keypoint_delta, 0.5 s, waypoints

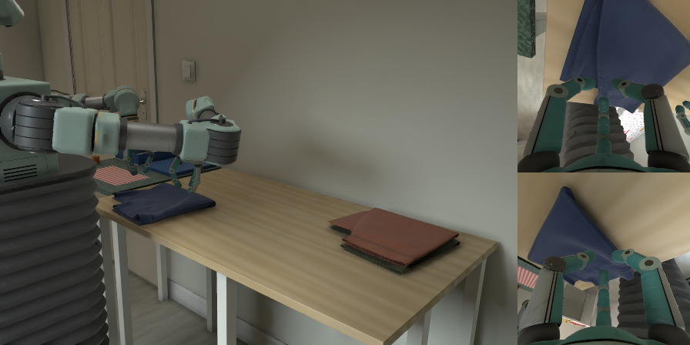R -210 419 1364, -22 96 17, -46 5 -88, 29, tips 0 -22 147, 19 11 147, -20 11 147. L -399 419 1528, 16 97 -19, 97 -12 20, 29, tips 0 22 146, 20 -12 147, -19 -11 146. Base. Camera 519, 0 27 96, 100 -1 0

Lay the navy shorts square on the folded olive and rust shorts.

R491497614550516432512499453t500500500i500500500m500500500 L592497528436517551440494516t500500500i501501500m499500500 B500500500
